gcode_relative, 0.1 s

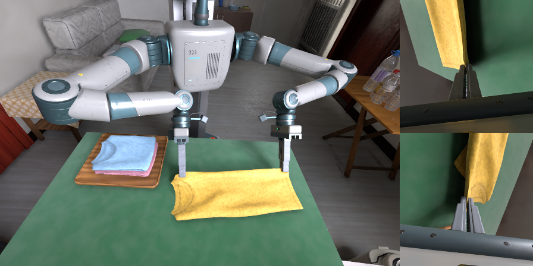R 547 -206 816, 62 -14 -77, 75 -16 64, 4. L 627 174 815, 63 -14 -77, -75 16 -64, 4. Camera 910 -280 1372, -68 25 -69, 29 95 5

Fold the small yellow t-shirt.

T1 G91 G1 X-3.2 Y1.0 Z-2.5 A0.1 B0.6 C0.0 S1.4
T2 G91 G1 X-4.0 Y0.5 Z-1.9 A0.3 B0.3 C0.0 S0.0
